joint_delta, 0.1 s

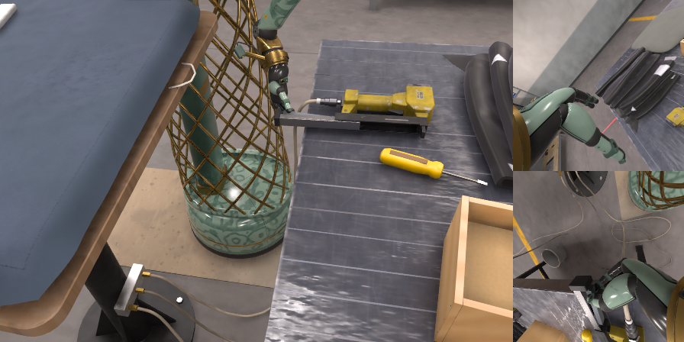R joints 57 -12 7 88 59 77 -154, 230 -260 21, 49 -87 -3, 1 3 -100, 3, tips 13 29 104, 13 49 105, 4 39 99. L joints 134 -10 78 47 104 84 -124, 452 -55 492, 0 0 -100, -100 0 0, 81, tips 13 10 103, 18 -89 104, 3 -89 105. Torso joints 753. Camera 356 -1007 654, -19 66 -73, 98 20 -7

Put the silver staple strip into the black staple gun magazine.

R502504496505496498505498t501508498i501492497m500500500
